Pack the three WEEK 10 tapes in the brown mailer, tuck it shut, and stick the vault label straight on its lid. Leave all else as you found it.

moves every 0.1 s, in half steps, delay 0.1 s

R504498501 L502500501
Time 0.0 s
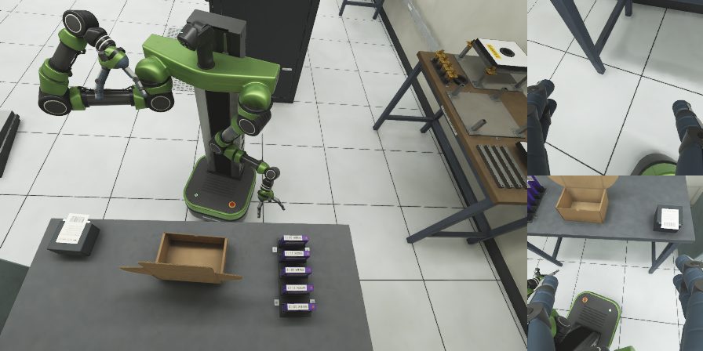C559 R392666425514573433402502482126t500425646i512574647m488574647e317693440 L545839391535576444407519468126t500575645i512426647m488426647e468787471

L502498501
R504492501e500494500 L502494501e500494500
R503484503e499486502 L502486501e500486500
R503476503e499478502 L502476501e500476500
R503468503e499470502 L502468501e500466500
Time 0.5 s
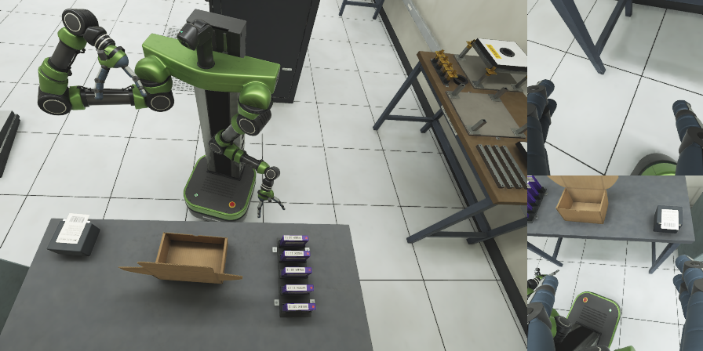C559 R392665425514573433402502482126t500425646i512574647m488574647e317692440 L545838391535576445407519468126t500575645i512426647m488426647e468787471

R502460501e500462500 L502460501e500458500
R502450501e500452500 L502452501e500450500
R504442501e500444500 L500444500e500444500
R504434501e502436501 L499436502e497440501
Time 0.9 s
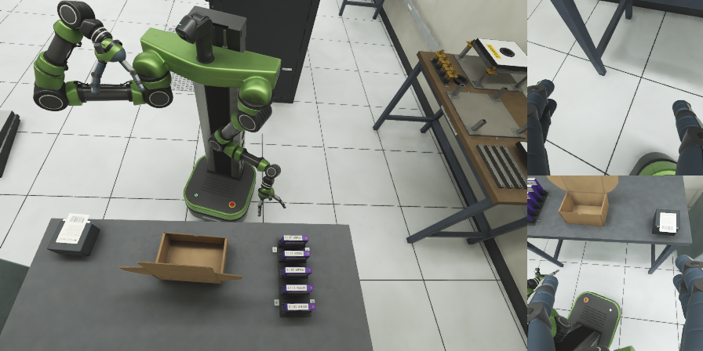C559 R392659425514573433402502482126t500425646i512574647m488574647e317686440 L545831391535576444407519468126t500575645i512426647m488426647e468781471

R504428501e502432501 L501430503e497440501
R504430501e502434501 L501432503e498442499
R504436501e500438500 L502438501e500444500
R504440501e499442502 L502442501e500444500
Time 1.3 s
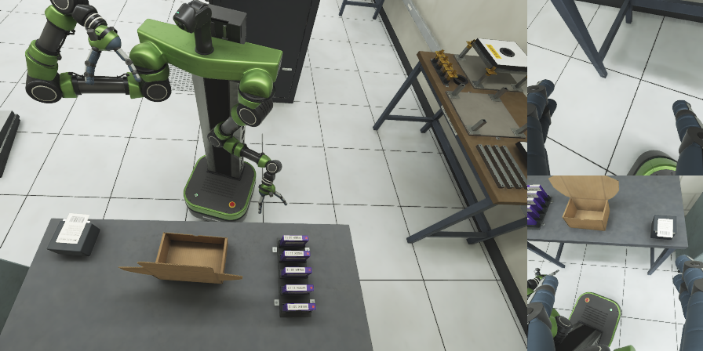C559 R392648425514573433402502482126t500425646i512574647m488574647e317676440 L545821391535576445407519468126t500575645i512426647m488426647e468772471

R503442503e499444502 L502444501e500444500
R503444503e499446502 L502446501e500444500
R503444503e499444502 L502444501e500444500
R504444501e500446500 L502446501e500444500
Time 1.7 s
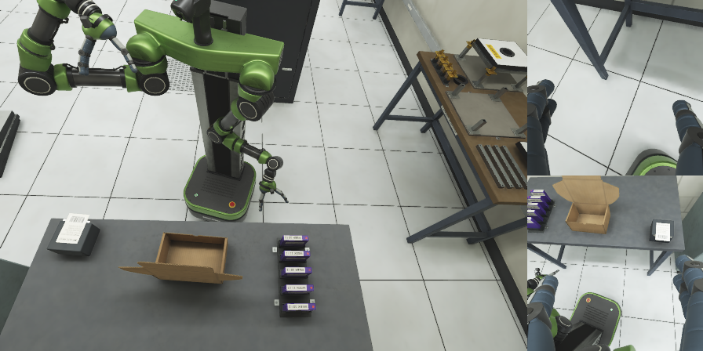C559 R392639425514573433402502482126t500425646i512574647m488574647e317667441 L545812391535576445407519468126t500575645i512426647m488426647e468763471

R504442501e500444500 L502442501e500444500
R504442501e500444500 L502444501e500444500
R504442501e500444500 L502444501e500444500
R503444503e500446500 L502446501e500444500
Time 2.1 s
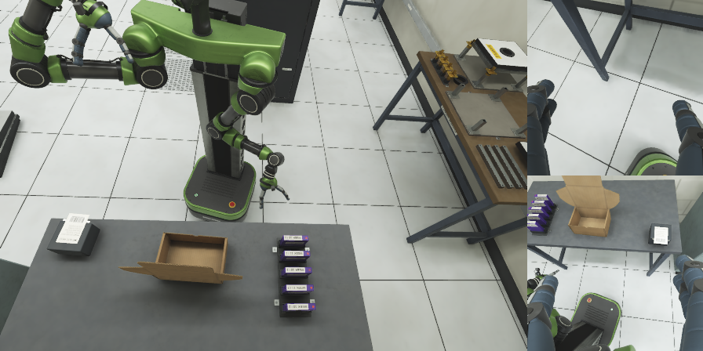C559 R392631425514573433402502482126t500425646i512574647m488574647e317658440 L545803391535576445407519468126t500575645i512426647m488426647e468754471

R503444503e500446500 L502446501e500444500
R503444503e500446500 L501446503e500444500
R504444501e500446500 L501444503e500444500
R504444501e500444500 L502444501e500444500
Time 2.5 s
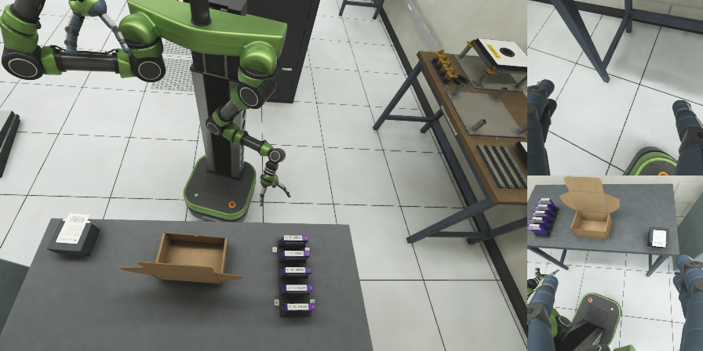C559 R392622425514573433402502482126t500425646i512574647m488574647e317650441 L545795391535576445407519468126t500575645i512426647m488426647e468746471

R504444501e500444500 L502444501e500442500
R504440501e500442500 L502442501e500442500
R504440501e500442500 L502442501e500442500
R503440503e500442500 L502442501e500442500
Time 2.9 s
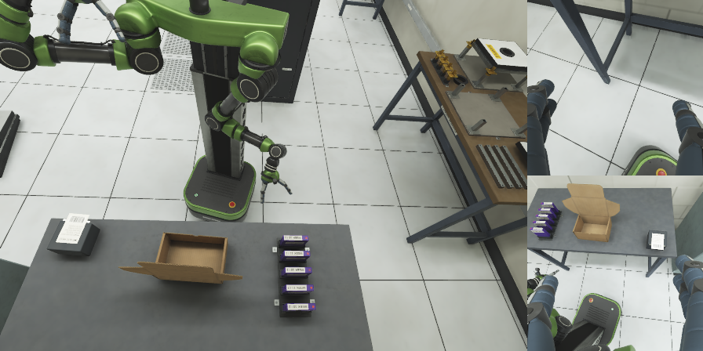C559 R392613425514573433402502482126t500425646i512574647m488574647e317641440 L545786391535576444407519468126t500575645i512426647m488426647e468737471

R503442503e499444502 L502444501e500442500
R503440503e499442502 L502442501e500442500
R504442501e500444500 L501444503e500442500
R504444501e500444500 L501444503e500442500
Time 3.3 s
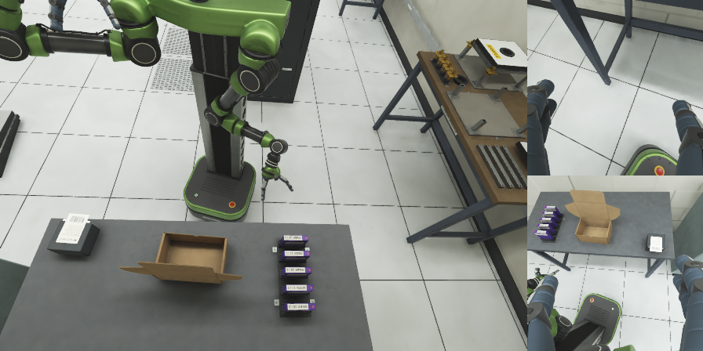C559 R392604425514573433402502482126t500425646i512574647m488574647e317632441 L545777391535576444407519468126t500575645i512426647m488426647e468728471

R504442501e500444500 L501444503e500442500
R504442501e500442500 L502442501e500442500
R503440503e500442500 L502440501e500442500
R503440503e499442502 L502440501e500442500
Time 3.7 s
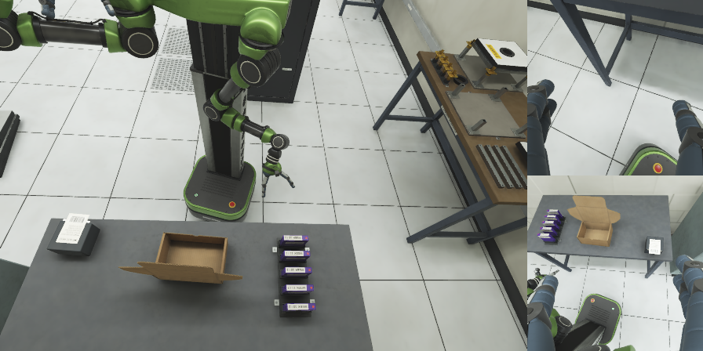C559 R392595425514573433402502482126t500425646i512574647m488574647e317623440 L545768391535576445407519468126t500575645i512426647m488426647e468719471

R503442503e499442502 L502442501e500442500
R504440501e500442500 L502442501e500442500
R506442502e500444500 L502444501e500442500
R506442502e500444500 L504446501e500442500
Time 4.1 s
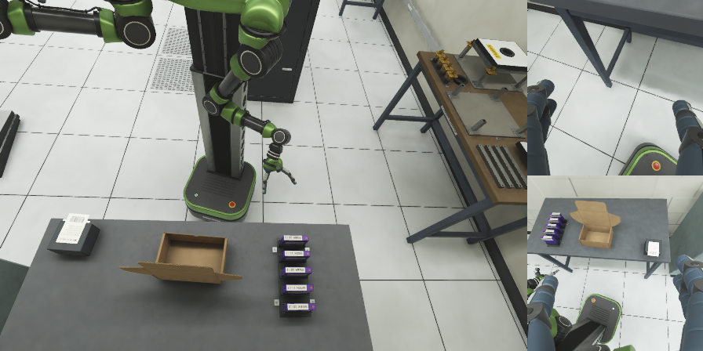C559 R392586425514573433402502482126t500425646i512574647m488574647e317614441 L545759391535576444407519468126t500575645i512426647m488426647e468710471

R506442502e500444500 L504444501e500442500
R504440501e500442500 L504442501e500442500
R503442503e500444500 L501442503e500442500
R503442503e499444502 L501444503e500442500
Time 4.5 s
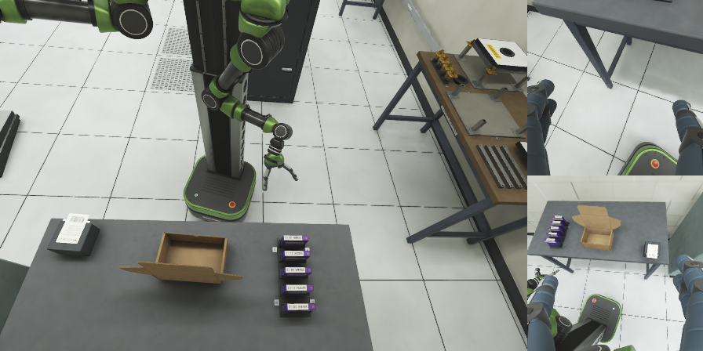C559 R392576425514573433402502482126t500425646i512574647m488574647e317603440 L545749391535576445407519468126t500575645i512426647m488426647e468699471

R503446503e499448502 L501448503e500442500
R504452501e498452499 L502454501e500442500
R506462502e498462499 L504462501e501452498
R506470502e498470499 L504470501e501464498
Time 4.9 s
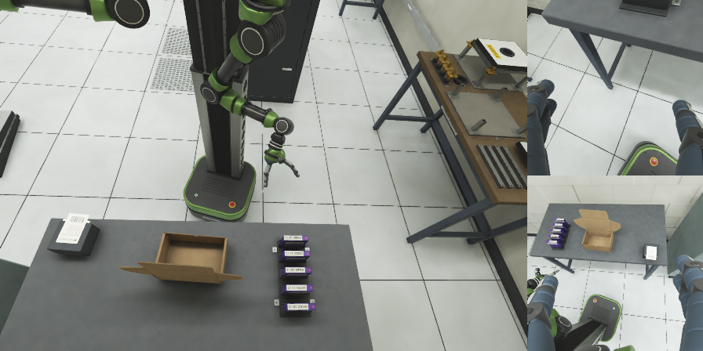C559 R392570425514573433402502482126t500425646i512574647m488574647e317597441 L545742391535576444407519468126t500575645i512426647m488426647e468692471

R504480501 L504480501e500478500
hold
hold
hold
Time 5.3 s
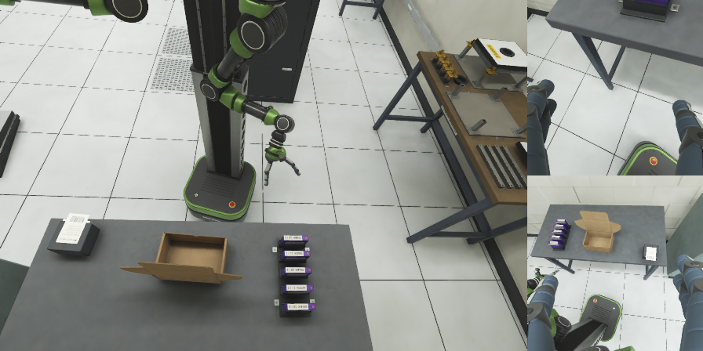C559 R392567424514573433402502482126t500425646i512574647m488574647e317593440 L545739391535576445407519468126t500575645i512426647m488426647e468687471

hold
hold
R506502500503500492500 L503498497
R504510495505500485500 L504496493499502502500
R505522487512500470500 L508494484497504501500
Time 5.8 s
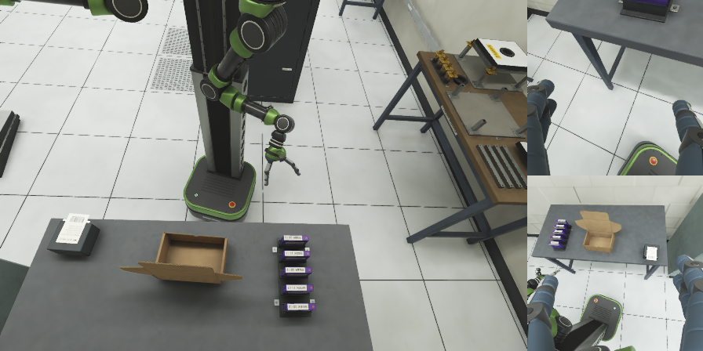C559 R392567424515573434402504482126t500425646i512574647m488574647e317593440 L545739391535576444407519468126t500575645i512426647m488426647e468687471

R503532480518500460500 L511490474497506501500
R507542473527500446500 L513486462497506503500
R511550468533498435500 L512482451495508502500
R514556465538498431500 L511480444494512504500
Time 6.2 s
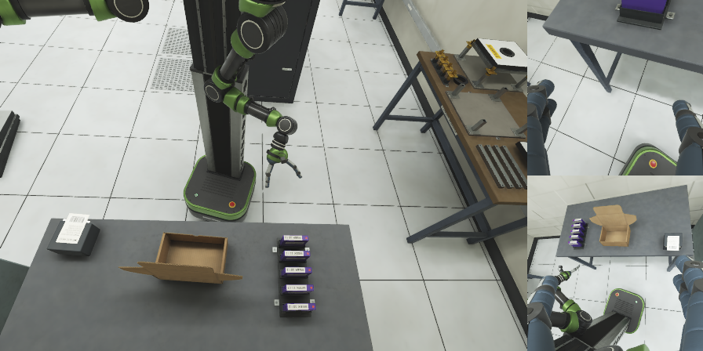C559 R392572421532575441405527483126t500425646i512574647m488574647e318606434 L546737387532575443406518470126t500575645i512426647m488426647e472689471

R517560463542498428500 L507476437494514504500
R518562466544498428500 L501472429494516506500
R520564467545498429500 L495468422496518507500
R518564466547498431500 L485466419495520509500
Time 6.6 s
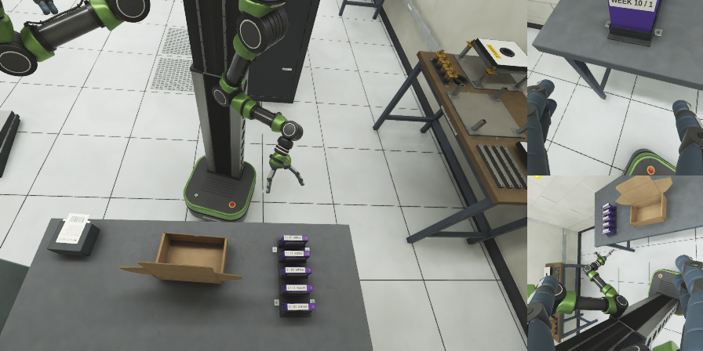C559 R395582416560568459423564493126t500425646i512574647m488574647e326634426 L547734376526574438404515477126t500575645i512426647m488426647e481693469

R518564466547500431500 L476464416495522509500
R517566463547500431500 L466462414495524509500
R515566463549500432500 L455462415497524509500
R512568464549500432500 L446460418497526509500
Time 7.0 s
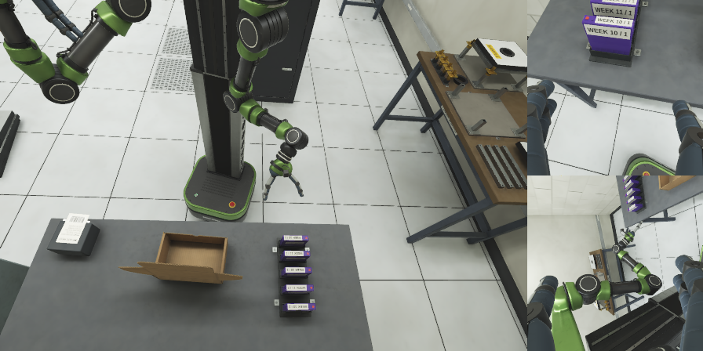C559 R398591410583549474452587512126t500425646i512574647m488574647e342662427 L543728363516574434401510488126t500575645i512426647m488426647e493698465

R512568464549500432500 L438460422499526510500
R512570466549500430500 L432462428499526510500
R512570466549500430500 L427462435499526508500
R510568465547500429500 L428466444501526509500
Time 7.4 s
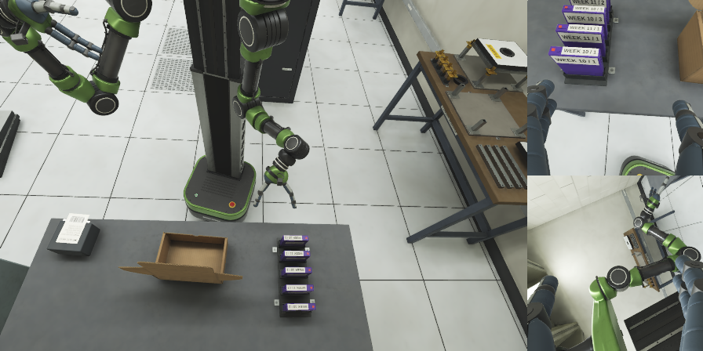C559 R400601404597521485486592537126t500425646i512574647m488574647e363684437 L533723350503574433400505501126t500575645i512426647m488426647e503700459

R510568465547500431500 L429468453502524507500
R510568463547498431500 L435472461500520506500
R510568463547496431500 L443476470500518506500
R510568463545496429500 L455482478501514504500
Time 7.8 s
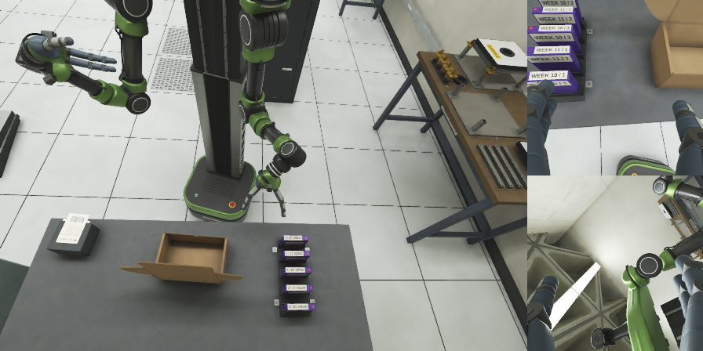C559 R401611398598487486518579559126t500425646i512574647m488574647e385698453 L522718342492574433401502513126t500575645i512426647m488426647e508701453

R510568465545494429500 L468486487501510504500
R512568466544494428500 L481492494
R511568468544492428500
R511570468544492428500
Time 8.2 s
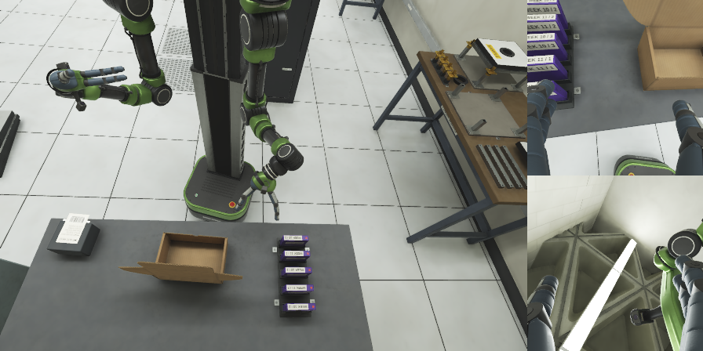C559 R403621392587455483541550576126t500425646i512574647m488574647e403702471 L517716340487574434402500518126t500575645i512426647m488426647e510702449

R511572468545490429500
R511572468545490431500
R508574469545488431500
R508574471545488431500
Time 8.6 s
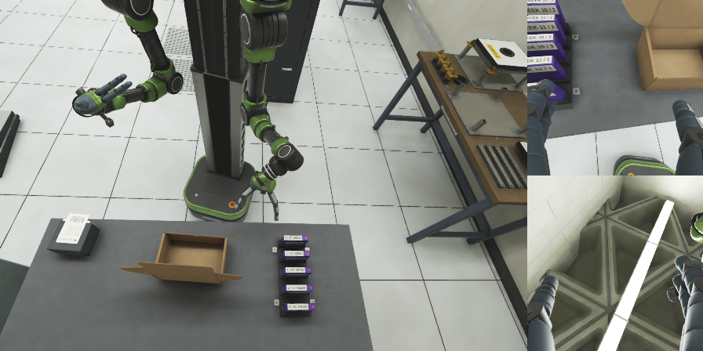C559 R404631387566430473549512586126t500425646i512574647m488574647e413700488 L516716340487574434402499519126t500575645i512426647m488426647e510702449

R508576471545488429500
R507576473544488428500
R507578473544486428500
R507580473545486429500
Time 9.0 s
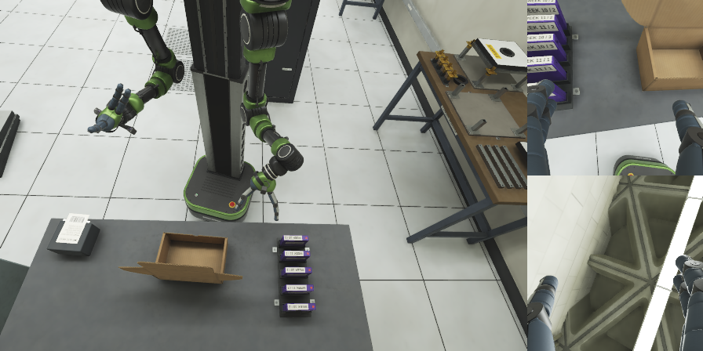C559 R404642382539418458540474588126t500425646i512574647m488574647e413697501 L516716340487574434402499519126t500575645i512426647m488426647e510702449

R507578473545484431500
R509578473545484431500
R509578473545484431500
R511578474544484428500
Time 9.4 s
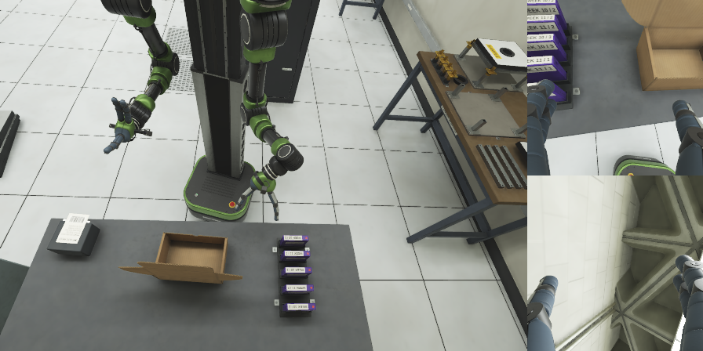C559 R404654376512421440516442580126t500425646i512574647m488574647e408694509 L516716340487574434402499519126t500575645i512426647m488426647e510702449

R513578475544486428500
R515578474544486428500
R517580474542486428500
R520580473542486428500
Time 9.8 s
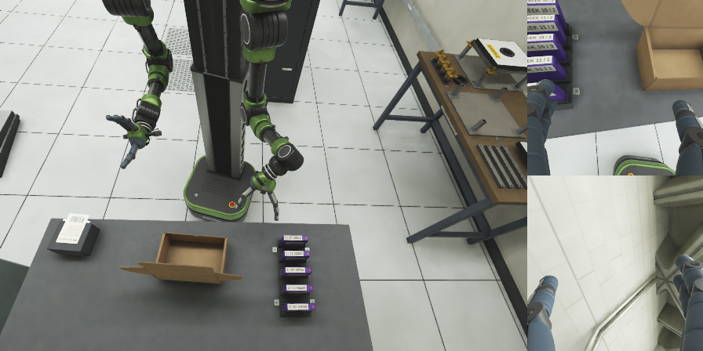C559 R405667372489437423484425564126t500425646i512574647m488574647e401693511 L516716340487574434402499519126t500575645i512426647m488426647e510702449

R520580473542488428500
R520580473542490428500
R519580475542492428500
R519580475542496426500
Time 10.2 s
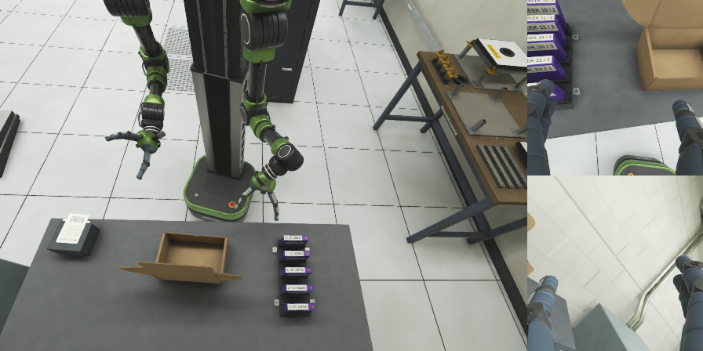C559 R408680367474463411451426545126t500425646i512574647m488574647e397694509 L516716340487574434402499519126t500575645i512426647m488426647e510702449

R519582477542498426500
R519582477542500426500
R518582479542502426500
R518580479542504428500
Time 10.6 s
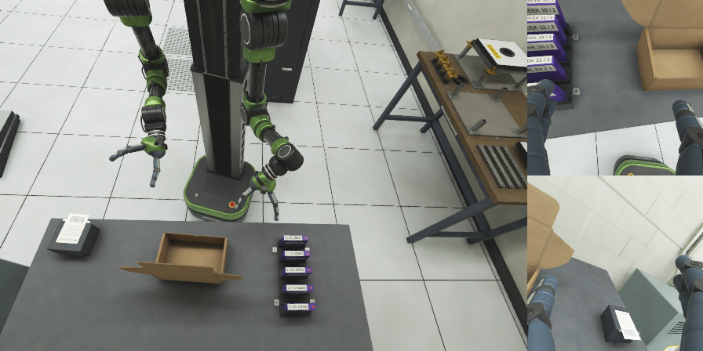C559 R410694363466496406424442530126t500425646i512574647m488574647e397696505 L516716340487574434402499519126t500575645i512426647m488426647e510702449

R518580479542506428500
R517578481544508428500
R518574483544510428500
R517564487542510434500
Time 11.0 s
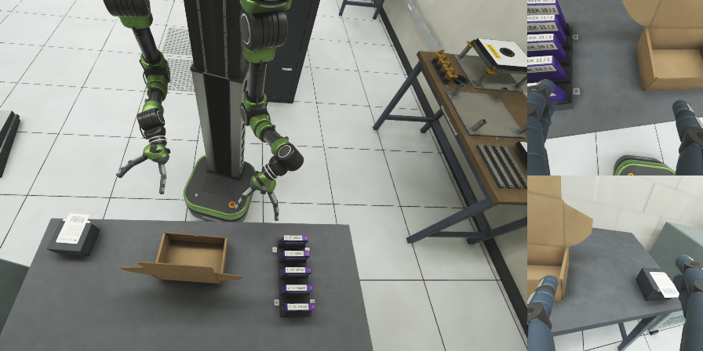C559 R413707359468531410407470522126t500425646i512574647m488574647e400698498 L516716340487574434402499519126t500575645i512426647m488426647e510702449

R518552489536508443500
R515538493528506455500
R512526496520504467500
hold
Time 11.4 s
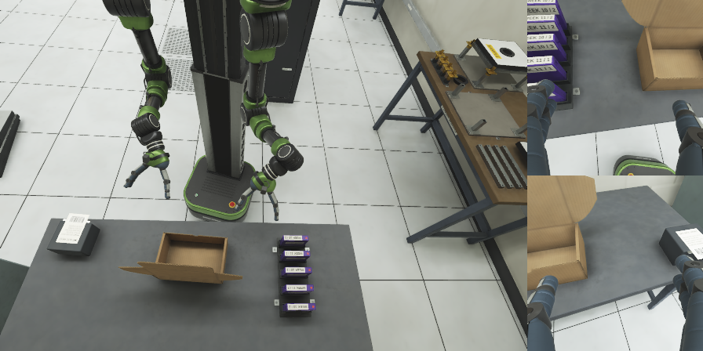C559 R416716357478555420403495523126t500425646i512574647m488574647e402700491 L516716340487574434402499519126t500575645i512426647m488426647e510702449

R504506501506502489500
R501502503
hold
hold
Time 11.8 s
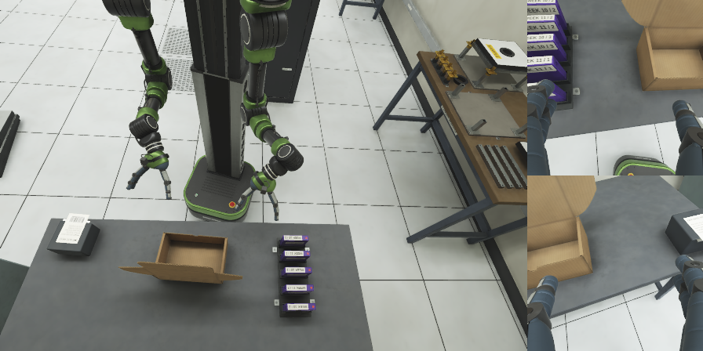C559 R417718357481560422403500524126t500425646i512574647m488574647e403700489 L516716340487574434402499519126t500575645i512426647m488426647e510702449

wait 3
R499498504 L501496504
R498496506
hold
R501498504
hold
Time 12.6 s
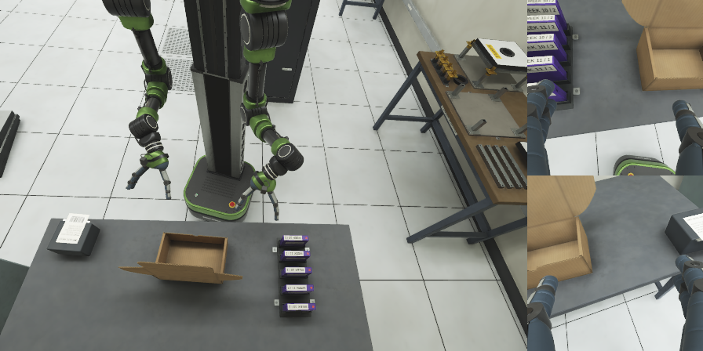C559 R416718357481560422403500524126t500425646i512574647m488574647e403700490 L516716340487574434402499519126t500575645i512426647m488426647e510702449

hold
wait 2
B501504501
B502512504
B503521507
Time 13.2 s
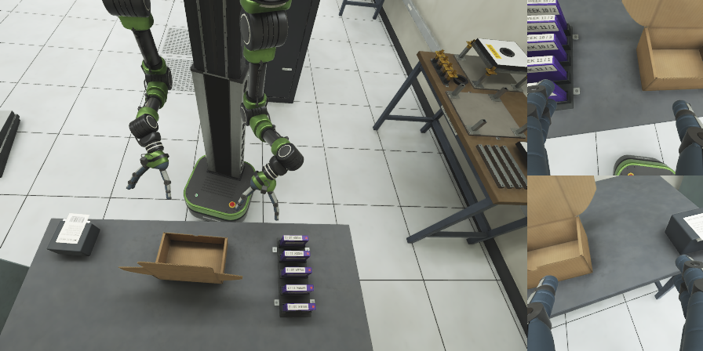C559 R417718357481560422403500524126t500425646i512574647m488574647e403700489 L517716340487574434402500519126t500575645i512426647m488426647e511702449

B504529510
B505536513
B505543515
B506550517
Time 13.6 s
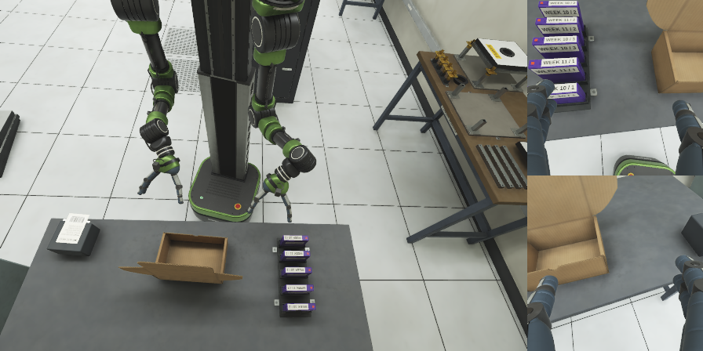C559 R431718352483560422402500521126t500425646i512574647m488574647e414700483 L531716337489574434401500516126t500575645i512426647m488426647e522702446

B507555519
R501498503 B508559521
B508562522
B508565522
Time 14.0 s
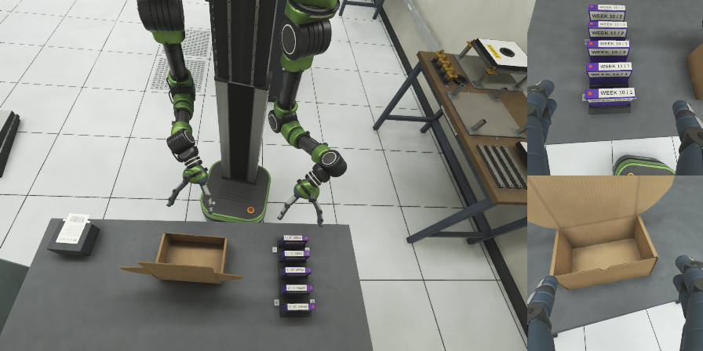C559 R460718342487560421401500516126t500425646i512574647m488574647e435700473 L561716333493574433401500510126t500575645i512426647m488426647e546702441

B508567523
B508567523
B508565523
B508563522
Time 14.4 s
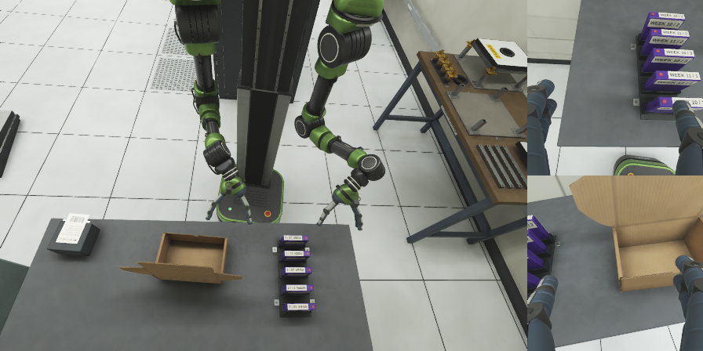C559 R496718332493560420400500509126t500425646i512574647m488574647e462700461 L598716330497574433400499503126t500575645i512426647m488426647e575702437

B507560521
L495498502 B507556519
B507550518
B506544516
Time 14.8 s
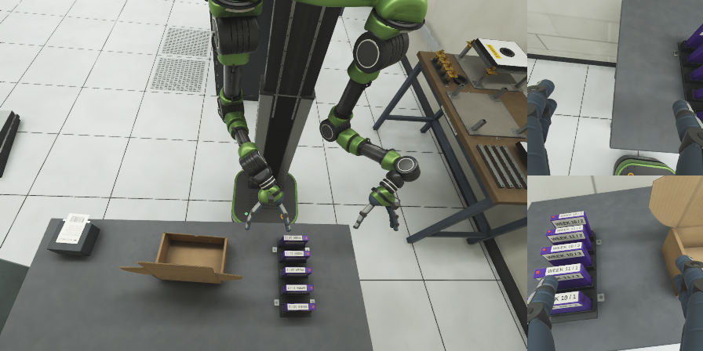C559 R534718325498560420400500502126t500425646i512574647m488574647e493700450 L635716330502574433400499497126t500575645i512426647m488426647e607702435

B505538513
B504531510
B503522508
B502514505
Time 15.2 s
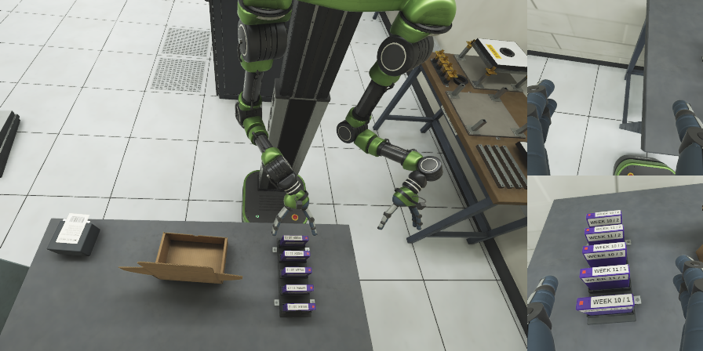C559 R552718322501560420400500499126t500425646i512574647m488574647e505700447 L653716331504574433400499493126t500575645i512426647m488426647e619702435

hold
hold
hold
hold
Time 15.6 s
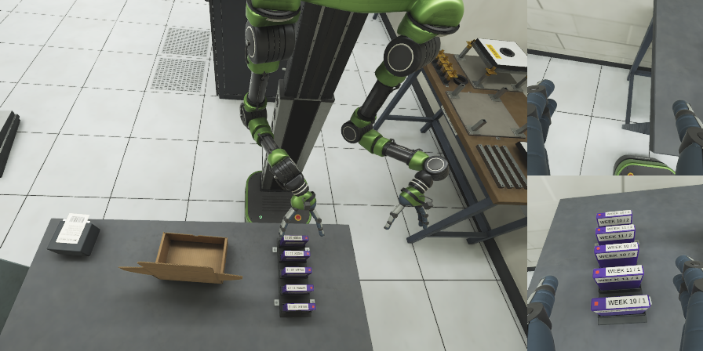C559 R557718322502560420400500498126t500425646i512574647m488574647e509700446 L658716331505574433400499492126t500575645i512426647m488426647e623702435

hold
hold
hold
hold
